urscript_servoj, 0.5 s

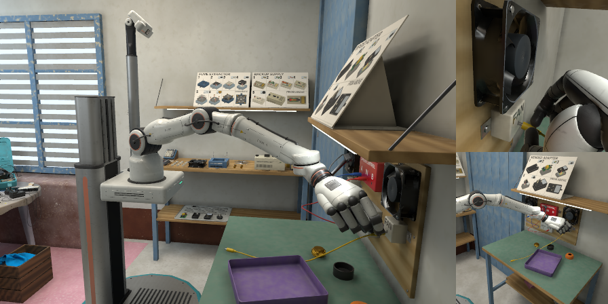R joints 26 66 45 -85 36 115, 888 -512 949, 55 -26 -79, 3 -94 34, 0, tips 26 59 154, 25 85 156, 9 64 89, -14 61 79, -32 59 72. Torso joints 517. Base. Camera 604 -1299 1297, -13 98 -18, 99 13 1
servoj([0.4523, 1.1562, 0.7845, -1.4830, 0.6264, 2.0035])
rq_move(255)
set_thumb([0.026, 0.059, 0.154])
set_index([0.025, 0.085, 0.156])
set_middle([0.009, 0.064, 0.089])
set_ring([-0.014, 0.061, 0.079])
set_little([-0.032, 0.059, 0.072])
set_torso([0.517])
set_base([0.000, 0.000, 0.0000])

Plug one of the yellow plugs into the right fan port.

servoj([0.4477, 1.1316, 0.8043, -1.4802, 0.6309, 1.9986])
set_thumb([0.029, 0.081, 0.139])
set_index([0.029, 0.065, 0.146])
set_ring([-0.015, 0.061, 0.079])
set_little([-0.031, 0.059, 0.073])
set_base([0.000, 0.000, 0.0007])
